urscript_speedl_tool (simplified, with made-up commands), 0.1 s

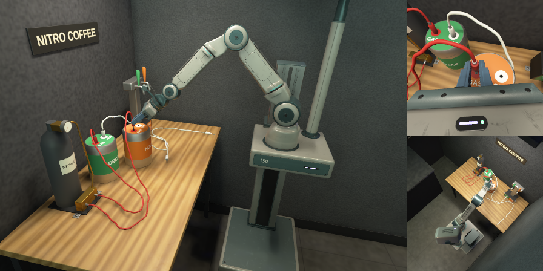R -299 497 1103, -77 64 -6, -8 0 100, 14. Base. Camera 738, 2 45 89, 100 -4 0

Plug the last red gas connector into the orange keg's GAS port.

speedl(in_tool([0.000, 0.000, 0.000, 0.00, 0.00, 0.00]), a=5)
rq_move(255)
set_base([0.000, 0.000, 0.00])
